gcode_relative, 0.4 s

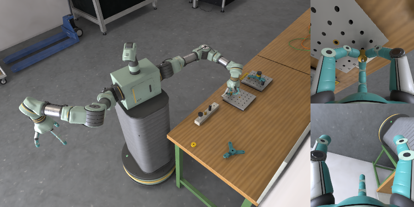R 164 -587 351, 0 0 -100, 0 100 0, 142, tips 0 -82 147, 71 41 147, -71 41 147. L 294 642 45, 0 1 -100, -9 -100 -1, 15, tips 0 16 131, 13 -7 132, -13 -7 132. Base. Camera 1069 -431 1264, -62 32 -72, 54 84 -8

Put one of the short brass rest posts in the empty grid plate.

T2 G91 G1 X0.1 Y0.2 Z-9.6 A0.0 B0.0 C0.0 S0.0
